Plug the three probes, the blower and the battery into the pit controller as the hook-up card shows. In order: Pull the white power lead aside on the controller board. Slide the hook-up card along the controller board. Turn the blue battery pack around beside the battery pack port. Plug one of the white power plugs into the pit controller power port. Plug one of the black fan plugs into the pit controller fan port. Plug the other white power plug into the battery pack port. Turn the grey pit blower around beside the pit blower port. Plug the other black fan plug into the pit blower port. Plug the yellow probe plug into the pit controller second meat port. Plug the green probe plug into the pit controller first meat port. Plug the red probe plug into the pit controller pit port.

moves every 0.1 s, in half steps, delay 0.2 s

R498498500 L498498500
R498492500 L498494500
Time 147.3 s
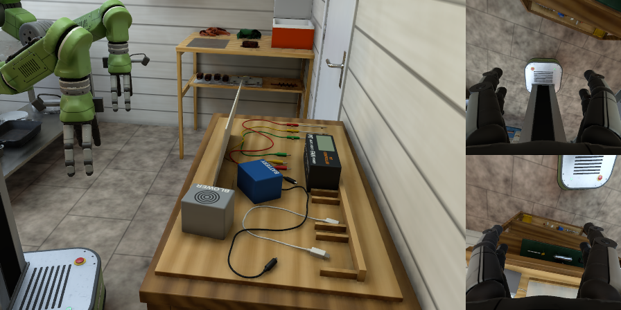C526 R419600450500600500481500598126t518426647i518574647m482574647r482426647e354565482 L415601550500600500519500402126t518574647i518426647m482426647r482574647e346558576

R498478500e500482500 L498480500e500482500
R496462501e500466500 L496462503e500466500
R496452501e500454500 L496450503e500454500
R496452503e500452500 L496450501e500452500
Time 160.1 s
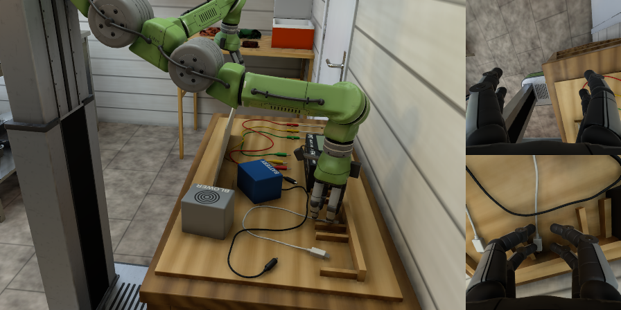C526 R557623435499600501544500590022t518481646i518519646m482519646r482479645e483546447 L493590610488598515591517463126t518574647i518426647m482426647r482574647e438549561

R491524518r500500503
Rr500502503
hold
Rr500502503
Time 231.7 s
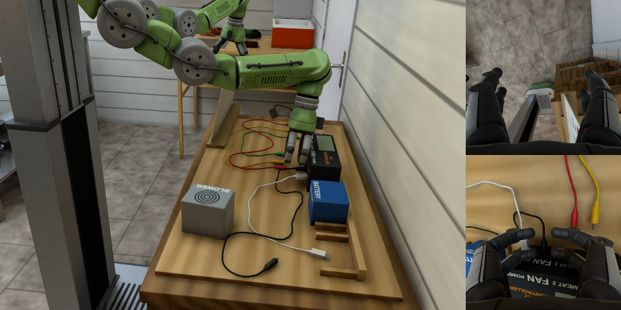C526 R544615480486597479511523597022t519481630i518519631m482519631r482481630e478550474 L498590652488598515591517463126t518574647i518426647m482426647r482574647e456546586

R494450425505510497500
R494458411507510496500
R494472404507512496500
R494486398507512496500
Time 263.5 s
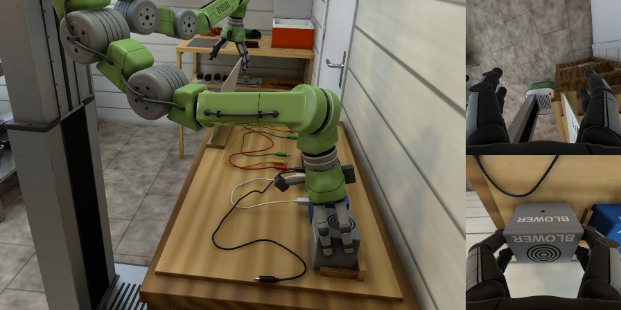C526 R553614402529596497510500599090t518448647i518553647m482553647r482448647e464557437 L498590652488598515591517463126t518574647i518426647m482426647r482574647e456546586

hold
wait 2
R499502498t500512500i500480500m500480500r500522500
Rt500499500i500500501m500500501r500500501
Ri500501500m500501500r500499500
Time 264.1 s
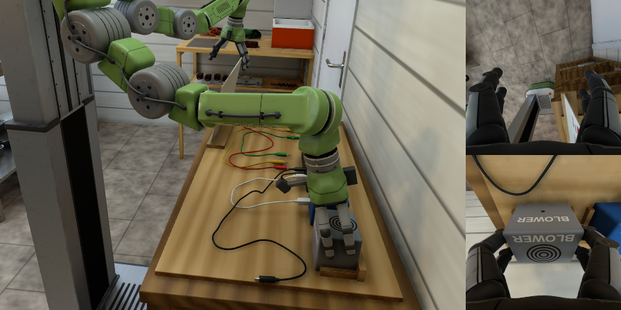C526 R554614402529596497510500599090t518448647i518553647m482553647r482448647e465557437 L498590652488598515591517463126t518574647i518426647m482426647r482574647e456546586

Rt500498500i500501500m500501500r500499500
Rt500498500i500501500m500501500r500499500
Rt500497500i500502500m500502500r500498500
Rt500492500i500508500m500508500r500492500
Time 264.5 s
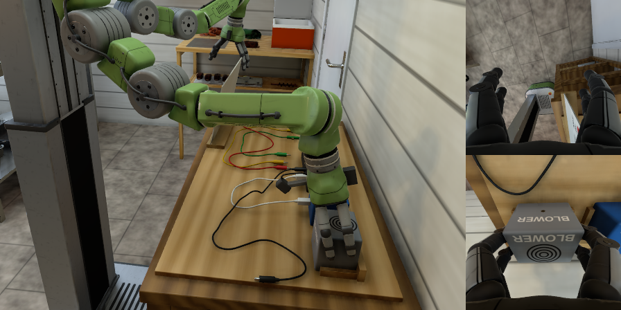C526 R554614402529596497510500599095t518445647i518556647m482556647r482445647e466557436 L498590652488598515591517463126t518574647i518426647m482426647r482574647e456546586

Ri500507500
Rt500496500i500504500m500504500
hold
hold
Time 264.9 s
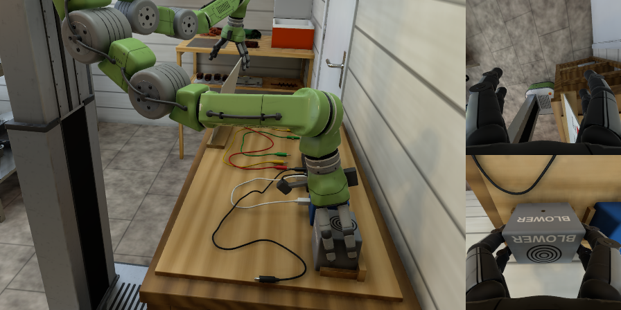C526 R554615402529596497510500599109t518438647i518562647m482563647r482438647e465557436 L498590652488598515591517463126t518574647i518426647m482426647r482574647e456546586

hold
hold
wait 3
R496492500
R494484501
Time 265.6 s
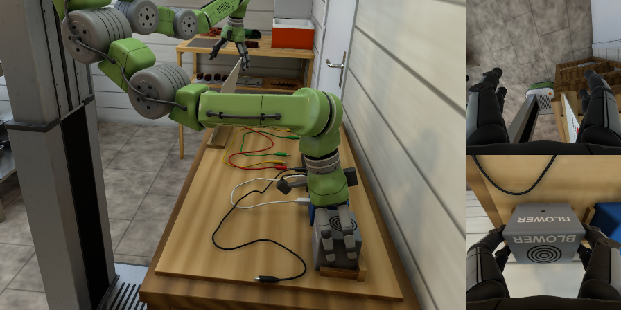C526 R554615402529596497510500599108t518438647i518562647m482562647r482438647e465557436 L498590652488598515591517463126t518574647i518426647m482426647r482574647e456546586

R487470502
R479458502
R467454501
R451466505
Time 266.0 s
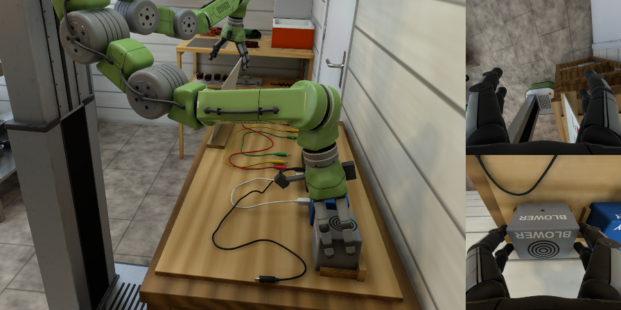C526 R552609403529596497510500599108t518438647i518562647m482562647r482438647e464557437 L498590652488598515591517463126t518574647i518426647m482426647r482574647e456546586

R436478505
R428484507
R436490505
R453494504
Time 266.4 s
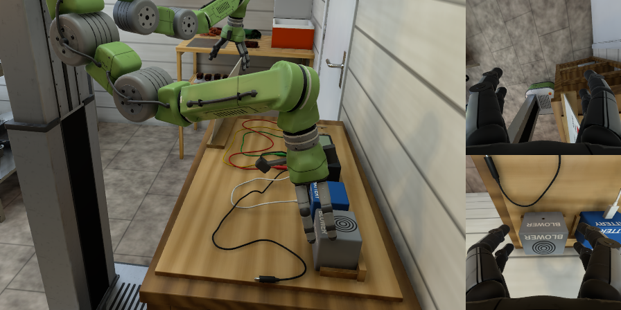C526 R540604404530595497510500599108t518438647i518562647m482562647r482438647e454561440 L498590652488598515591517463126t518574647i518426647m482426647r482574647e456546586

R474498502
hold
R497500499
hold
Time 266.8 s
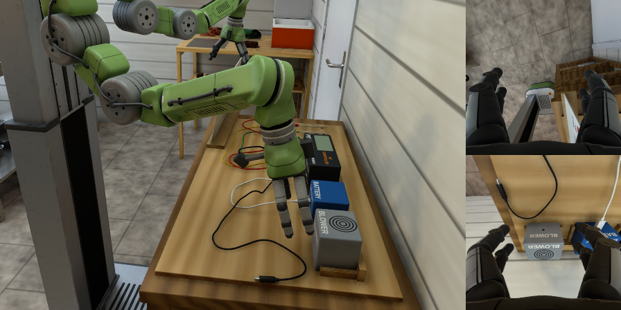C526 R534603405530595497510500599108t518438647i518562647m482562647r482438647e450563442 L498590652488598515591517463126t518574647i518426647m482426647r482574647e456546586

hold
R492500497499510503500t500506500i500495500m500496500r500505500
R488502495500520504500t500511500i500489500m500490500r500511500
R485504492501538506500t500511500i500488500m500489500r500511500
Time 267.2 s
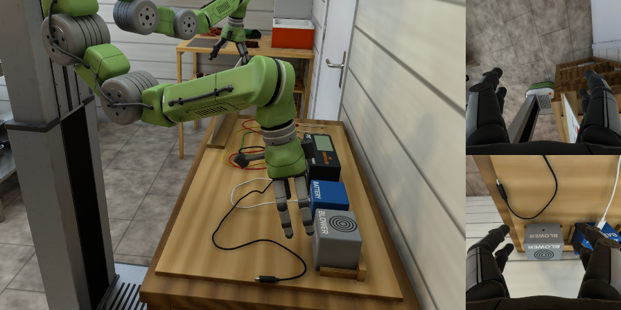C526 R534603404529596496512500599106t518439647i518561647m482562647r482438647e450563442 L498590652488598515591517463126t518574647i518426647m482426647r482574647e456546586

R481504489503554510500t500508500i500489500m500489500r500511500
R480506488506568513500i500488497m500489499r500511498
R478508487506574513500t500503499i500488493m500489495r500511494
R479508484508576512500t500505499i500488488m500489490r500512489
